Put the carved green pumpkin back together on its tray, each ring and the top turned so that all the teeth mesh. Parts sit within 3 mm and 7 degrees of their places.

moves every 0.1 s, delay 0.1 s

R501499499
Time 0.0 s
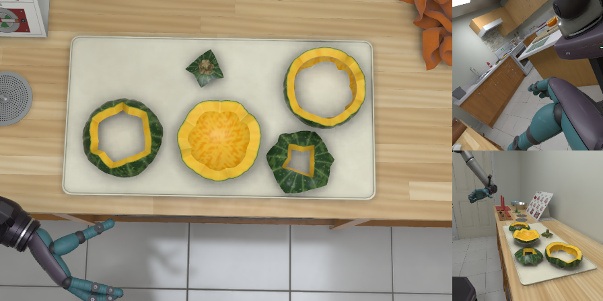C580 R451794259595528513514498401096t515488623i521606624m504606625r487607622l472604602e398714228

B501498501
B503493502
B506486504
B510479506
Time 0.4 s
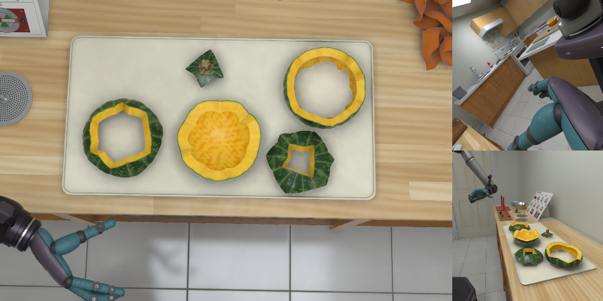C580 R454794260595528513514497401096t515488623i521606624m504606625r487607622l472604602e400714228

R502500498 B513472508
B516465510
B519460513
B522455514
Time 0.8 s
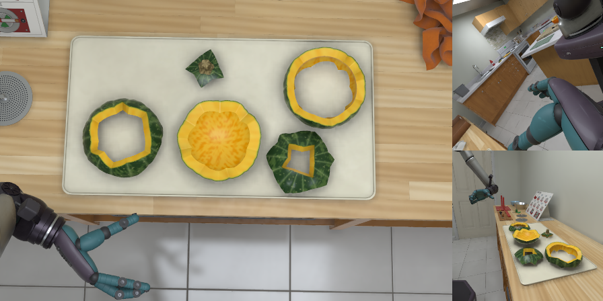C580 R464794262595528515517497401096t515488623i521606624m504606625r487607622l472604602e409714228

B524450515
B526445517
B527441518
B529438519
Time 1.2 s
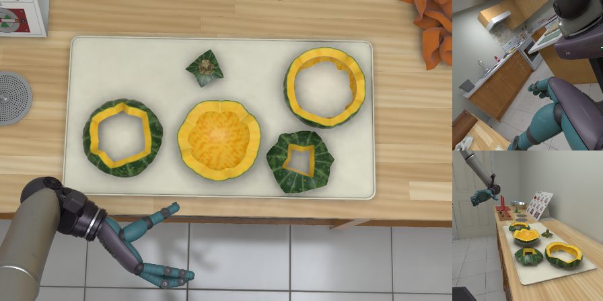C580 R486795267594528521522497403096t515488623i521606624m504606625r487607622l472604602e435714231

B530436519
B531435520
B531434520
B532434521
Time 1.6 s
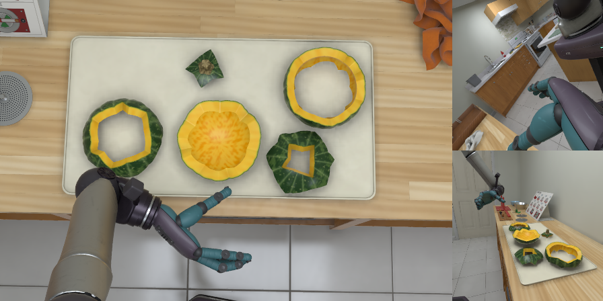C580 R507795274593528525527497404096t515488623i521606624m504606625r487607622l472604602e454714235

B531434520
B530436520
B529438519
B528441518
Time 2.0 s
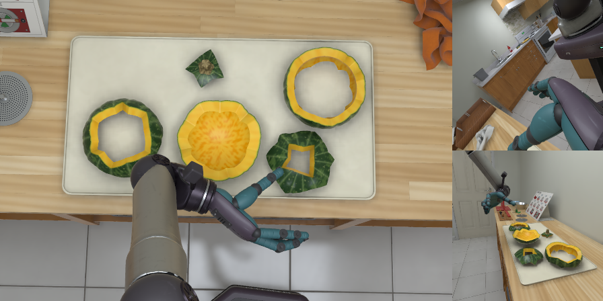C580 R530795282591528531533497406096t515488623i521606624m504606625r487607622l472604602e480714240

B526445516
B524450515
B522454514
B519460513
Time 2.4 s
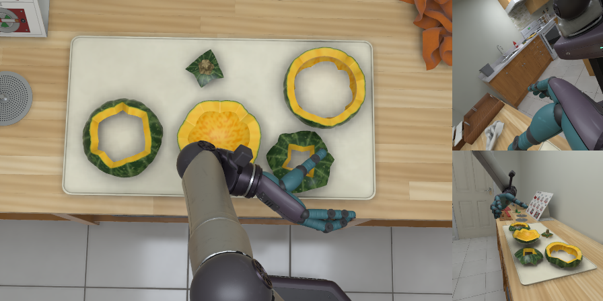C580 R549795291589528535537497407096t515488623i521606624m504606625r487607622l472604602e502714246

B516466511
B513472508
B510478506
B506485504
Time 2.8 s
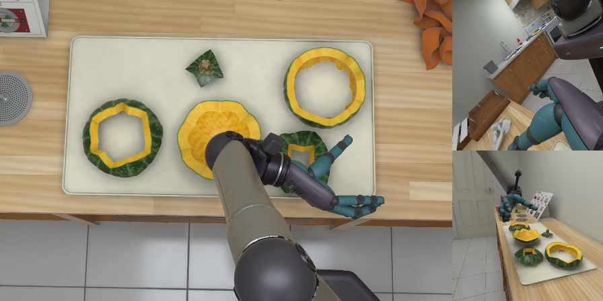C580 R560795296588528538540497408096t515488623i521606624m504606625r487607622l472604602e515714251

B503493503
hold
hold
hold
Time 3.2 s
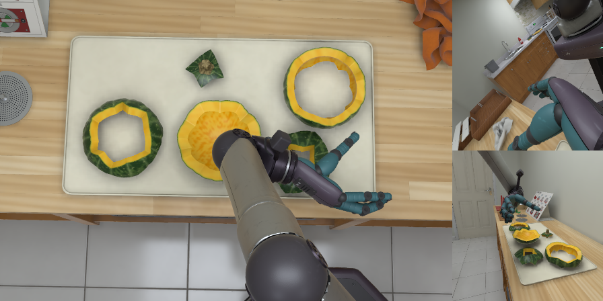C580 R562794297588528538541497409096t515488623i521606624m504606625r487607622l472604602e519714252

hold
Rt500501500i500499500m500499500r500499500l500499500
R502502501500498501500t500512501i500488501m500488500r500488500l500491505
R503505504499495502500t500511501i500487501l500492504
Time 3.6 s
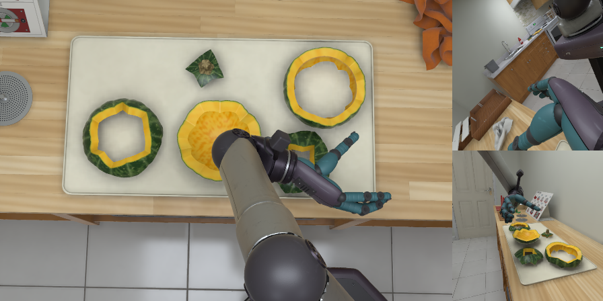C580 R562795297588528538541497409096t515489623i521604625m504606625r487606622l472603603e519714252

R504508505497490503500t500515501i500487501m500488500r500489500
R505509506496485505500t500513500i500488500m500488500r500489500l501490504
R505508505495481506500t500513500i500489500m500488500r500488500l500487502
R506507505494479506500t500512500i500490500m500488500r500488500l500487501
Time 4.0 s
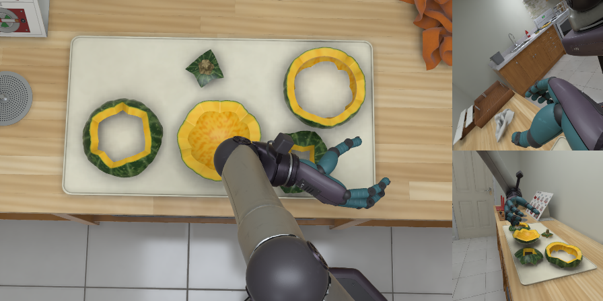C580 R563798300581533548552496415066t515507624i521586626m504589625r488590622l473591609e519713251

R506507504493478506500t500505500m500492500l500493500
R506507504493477506500t500509499i500496499m500498499r500494500l500498499
R506507505492477506500t500502500i500495500m500496500r500496500l500498500
R506507505492477505500t500503500m500496500r500496500
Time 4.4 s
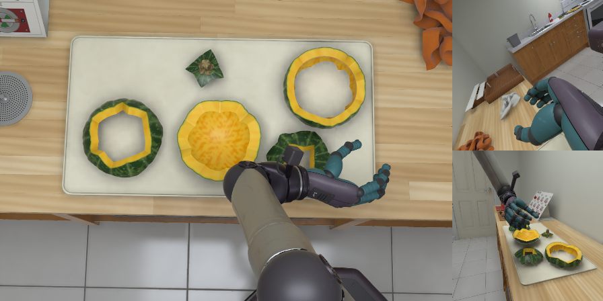C580 R564801302564543564573495431047t515517624i521578625m504580625r488579622l473580609e522707247

R506507505492478504500t501510499i500493500m500496500
R506507505492478503500t500501500i500499500m500498500
R506507506492477503500
R507507506492477502500
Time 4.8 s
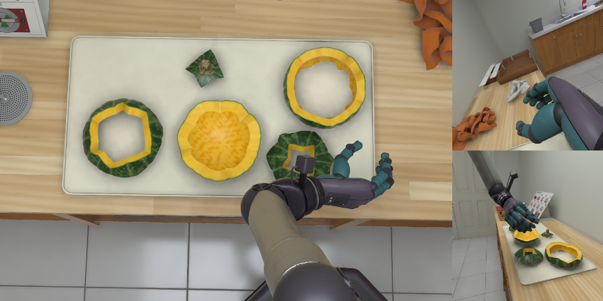C580 R565804305543552574588493454038t515522624i521573625m504576625r488576622l473578609e526703243

R507507506492477502500
R507507506492477501500e507492493
R506507506492477500500e506494494
R506507506493477500500
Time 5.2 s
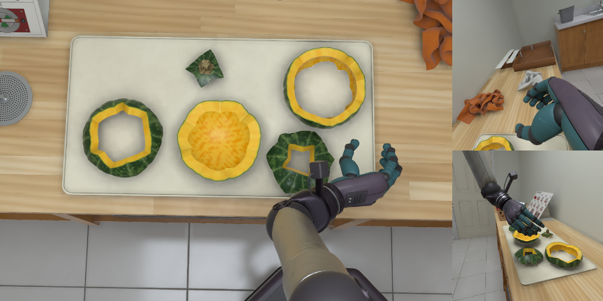C580 R566807308521560577598491480042t515519624i521575625m504576625r488576622l473578609e530699241

R506508507493477499500
R507508507493477499500
R506508507493477498500
R506507507494477498500
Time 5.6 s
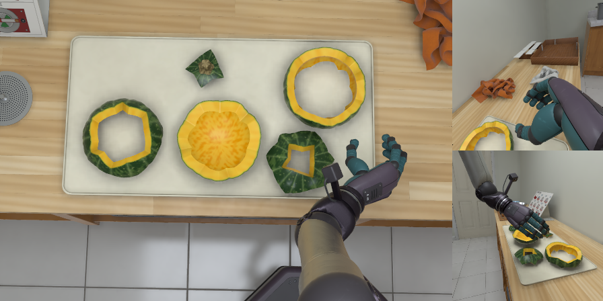C580 R567810311500566575599490508042t515519624i521575625m504576625r488576622l473578609e532698241

R506507507495477497500
R506508507495476497500
R505508507495476496500
R505508508495476496500
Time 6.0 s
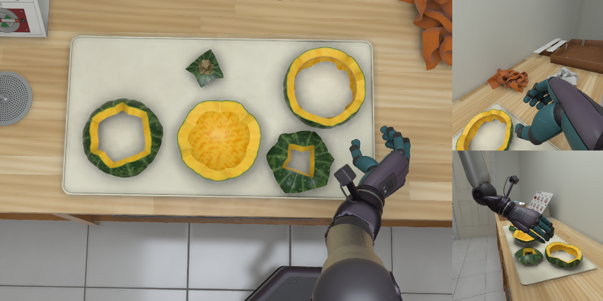C580 R568813313483571568593488536042t515519624i521575625m504576625r488576622l473578609e537698245

R505508508496476495500
R505508508497476495500
R504508507498476495500
R504508508499476496500
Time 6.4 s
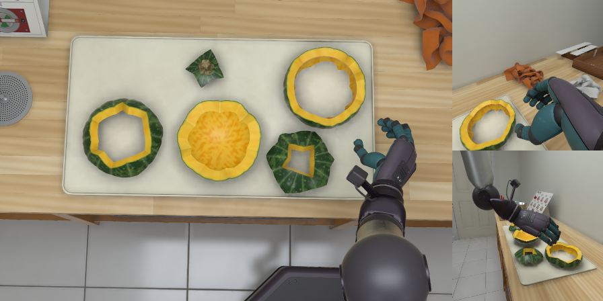C580 R569816316470576557578485561042t515519624i521575625m504576625r488576622l473578609e545699251

R504508508499476496500
R505509508499476495500
R504509508500476495500
R504508508501476495500
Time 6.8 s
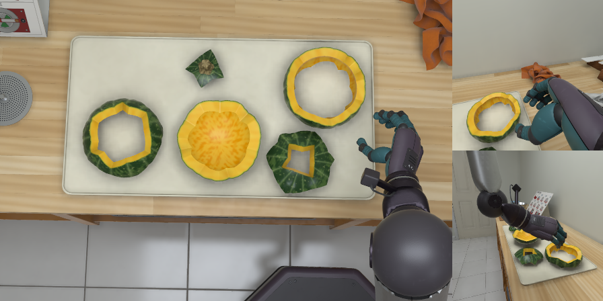C580 R570819319459579546557482580042t515519624i521575625m504576625r488576622l473578609e554701258

R504508508502476495500e519514520
R504508508502476496500e517516519
R504509508502476496500
R504509508503476496500
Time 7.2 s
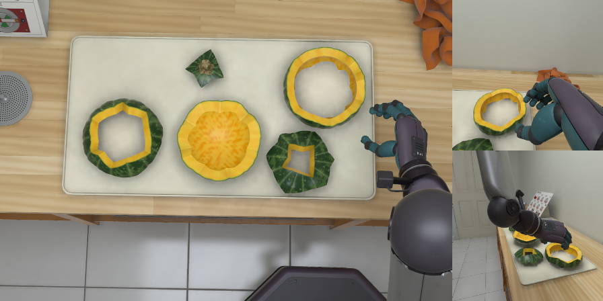C580 R571822322452581535531478592042t515519624i521575625m504576625r488576622l473578609e561706265

R503509508504476496500
R503509508504476497500
R503509507505476497500
R504509507505476497500
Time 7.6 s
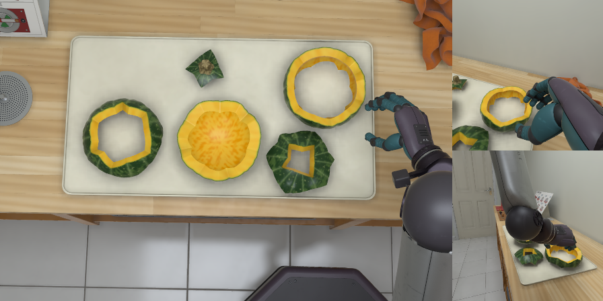C580 R571826324448582524503474596042t515519624i521575625m504576625r488576622l473578609e567712271

R503509508506476498500
R503509508506477498500
R502509508506477499500
R503509508506477500500
